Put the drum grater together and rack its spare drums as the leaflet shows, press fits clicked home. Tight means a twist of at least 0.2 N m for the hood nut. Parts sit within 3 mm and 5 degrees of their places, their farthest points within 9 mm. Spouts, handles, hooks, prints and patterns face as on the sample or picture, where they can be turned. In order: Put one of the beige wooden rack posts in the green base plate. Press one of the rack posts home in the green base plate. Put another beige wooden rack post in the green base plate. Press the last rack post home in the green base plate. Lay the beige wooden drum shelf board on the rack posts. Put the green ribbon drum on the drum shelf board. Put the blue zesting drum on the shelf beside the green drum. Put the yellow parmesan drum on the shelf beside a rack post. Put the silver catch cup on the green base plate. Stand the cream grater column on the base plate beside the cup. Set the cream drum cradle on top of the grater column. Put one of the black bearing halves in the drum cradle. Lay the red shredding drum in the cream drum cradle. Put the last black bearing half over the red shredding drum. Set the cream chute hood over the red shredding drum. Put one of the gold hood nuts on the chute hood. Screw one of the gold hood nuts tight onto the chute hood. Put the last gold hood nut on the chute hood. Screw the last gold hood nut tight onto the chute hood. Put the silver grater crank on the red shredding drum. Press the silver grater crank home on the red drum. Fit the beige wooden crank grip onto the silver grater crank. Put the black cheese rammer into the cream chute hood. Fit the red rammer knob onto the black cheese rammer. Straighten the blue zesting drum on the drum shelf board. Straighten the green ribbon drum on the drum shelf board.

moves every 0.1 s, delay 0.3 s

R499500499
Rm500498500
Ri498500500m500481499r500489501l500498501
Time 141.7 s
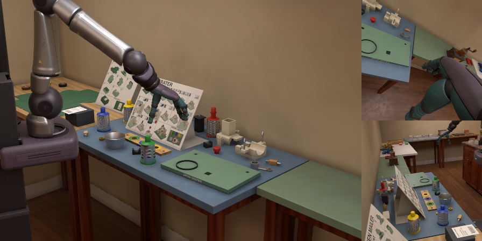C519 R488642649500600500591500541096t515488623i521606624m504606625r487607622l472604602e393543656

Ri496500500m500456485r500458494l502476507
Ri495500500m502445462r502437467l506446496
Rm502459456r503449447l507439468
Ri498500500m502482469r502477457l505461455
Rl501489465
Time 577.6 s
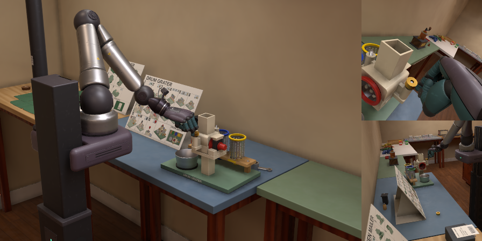C519 R511672691540592503584464459000t521544580i518544623m506544574r490541566l478539560e410571719

R498500505i499504501e485511504
R499500506e485512505
R500500507e486512505
R502500508i499503501e488512505
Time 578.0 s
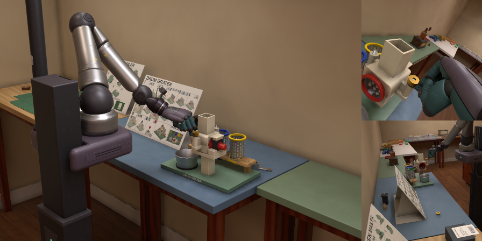C519 R509672692540592503584464459000t521544580i518546624m506544574r490541566l478539560e406574720

R503500508e489512505
R504500508e490513506
R505500507e492513507
R505500506i499505502e492513507
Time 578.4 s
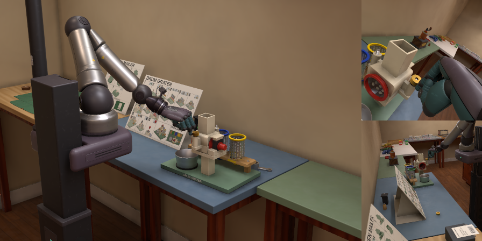C519 R509672695540592503584464459000t521543580i518544623m506544574r490541566l478539560e401578721

R506499506e494512506
R506499505i499506502e496510506
R507500504i499507502e499509506
R507500503e501507505
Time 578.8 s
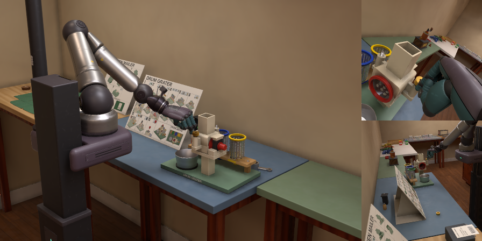C519 R510672697540592503584464459000t521544580i518545624m506544574r490541566l478539560e399582723

R508500501i499508502e505503504
R509500500i499507502e509498502
R509500498i499508502e512494501
R509499497e514492500
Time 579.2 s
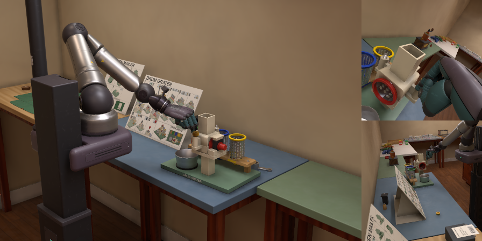C519 R512673699540592503584465459000t521544580i518545624m506544574r490541566l478539560e399584725

R507499495e516489498
R507499494i498508503e517486497
R506500492i498509503e519485495
R505500491e518485495
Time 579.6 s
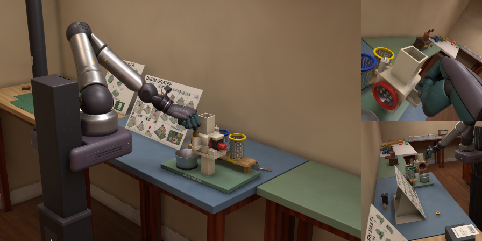C519 R515672699540592503584464459000t521544580i518546624m506544574r490541566l478539560e403581725

R503500490e517486494
R502500490e514487494
R500500490i499502500e513489494
R499500489e511490494
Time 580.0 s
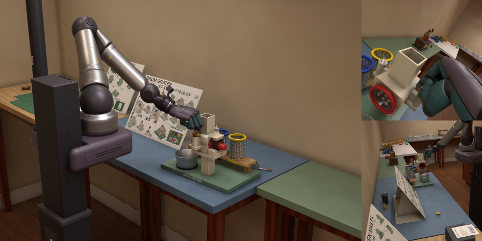C519 R517672697540592503584464459000t521544580i516553626m506544574r490541566l478539560e409577723

R498500489i499500500e509491494
R497500489i500499500e508492495
R496500490e506492495
R496499491i501496499e505493495
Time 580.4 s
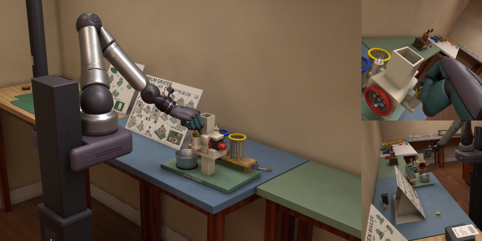C519 R517672695540591503584464459000t521544580i516553626m506544574r490541566l478539560e413573721

R495500492i501495498e504493495
R495500492i501494498e503494495
R494500493i501494498e501496496
R494500493i501494498e500496496
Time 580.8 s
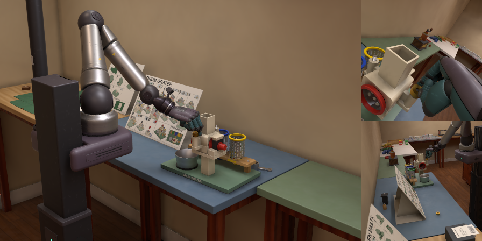C519 R516672692540592503584464459000t521544580i516553626m506544574r490541566l478539560e415571720

R493500495i501494498e497497497
R493500496i501493498e495499498
R492499498e492500498
R493499499i501495498e491501499
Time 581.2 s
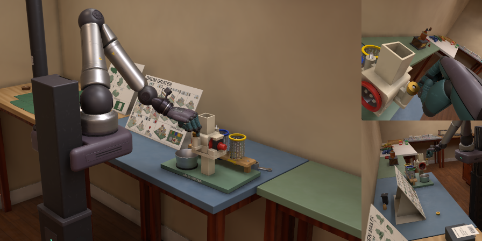C519 R514673691540592503584464459000t521544580i517551625m506544574r490541566l478539560e415569718

R493499500e489502500
R494500501e488505501
R494500503i500496499e486506502
R495500504e485507502
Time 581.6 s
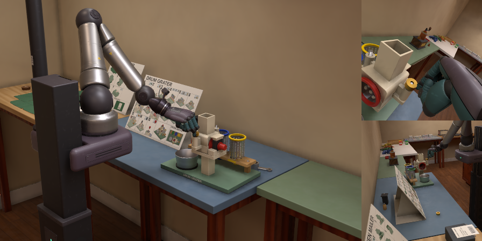C519 R512672690540592503584464459000t521544580i518547624m506544574r490541566l478539560e413569718

R496500504i500500501e485508503
R498500505i499504501e486509504
R499500506e487510505
R500499506i500502501e487511505
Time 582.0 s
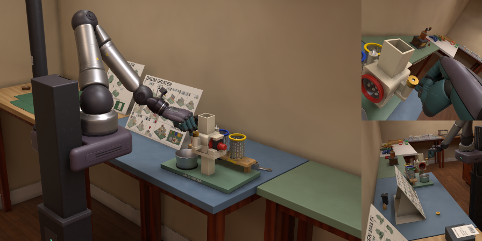C519 R510672692540591503584464459000t521544580i518544623m506544574r490541566l478539560e408572719

R501499507e488511505
R502499508e489511505
R504500508500500499500i499503501e491512506
R505500507i499504501e492512506
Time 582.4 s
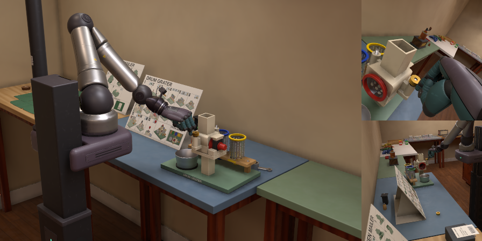C519 R509672694540592503584465459000t521543580i518545623m506544574r490541566l478539560e404575720

R505500506i499505502e493512506
R505500505500500500500e494512506
R506499505e496510506
R507499504i499505502e498509506
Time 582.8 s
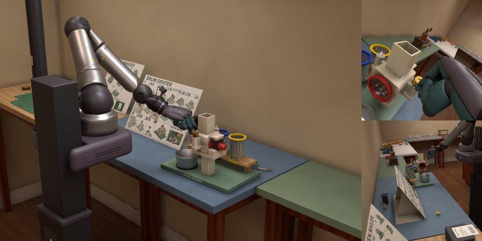C519 R510673697541591502584464459000t521543580i518544623m506544574r490541566l478539560e401578722

R507500503i499506502e500507505
R508500502i499507502e504504504
R508500500e508499503
R509500498i498508502e511496502
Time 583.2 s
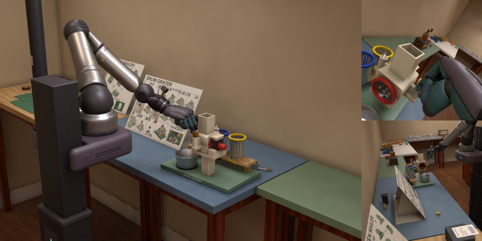C519 R512672699540591503584464459000t521544580i518544623m506544574r490541566l478539560e400581724

R508499497e513493500
R508499495e515491499
R507499494i499508502e516489497
R506500492e518487496
